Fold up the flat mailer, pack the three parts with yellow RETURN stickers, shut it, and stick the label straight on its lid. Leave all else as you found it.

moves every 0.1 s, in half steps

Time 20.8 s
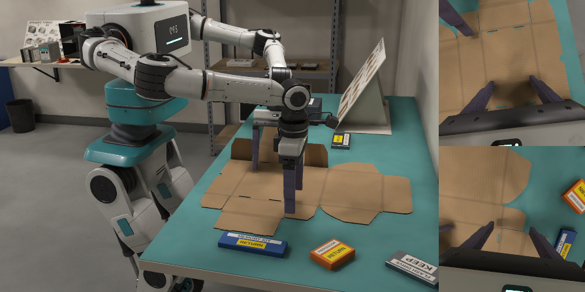C522 R538639497502600504468504405100e463558489 L532645551490595470405500532100e538569645

hold
R504504498
hold
hold
hold
R502520502
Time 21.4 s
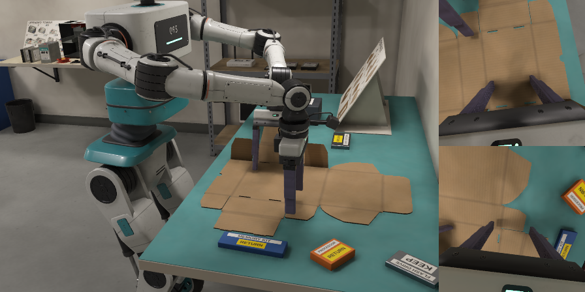C522 R538639497502600504468504405100e464558489 L532645551490595470405500532100e538569645

R504538506
R504538506
R506526506
R506514514
R508504522
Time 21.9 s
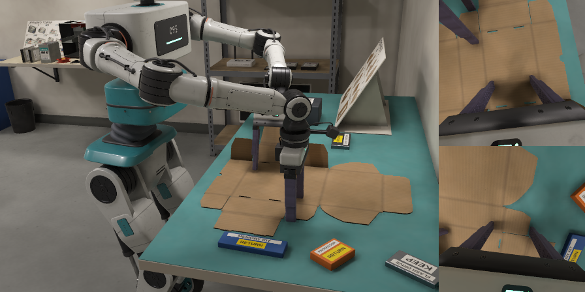C522 R539646499502600503468503405100e465561491 L532645551490595470405500532100e538569645

R508494520
R506480512
R506470514504500500500
R506468518
R508468522
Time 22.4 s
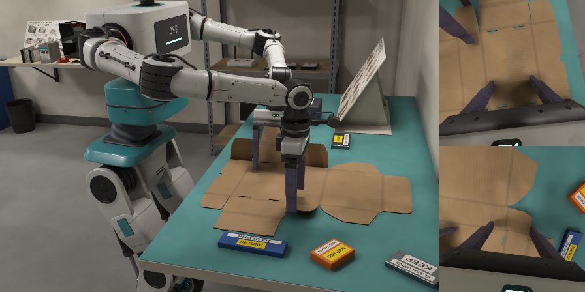C522 R540640500501600502468503405101e466558491 L532645551490595470405500532100e538569645

R508472522
R502498502
R496528480
R494548478
R498550488
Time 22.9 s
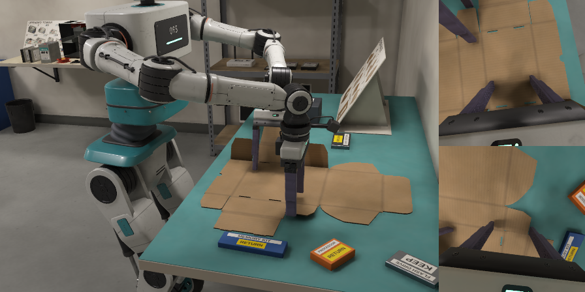C522 R539643499501600504468504405100e465559490 L532645551490595470405500532100e538569645

R504530504 L500526502
R506506514
R506488514
R506472512504500500500
R511454524508500498500
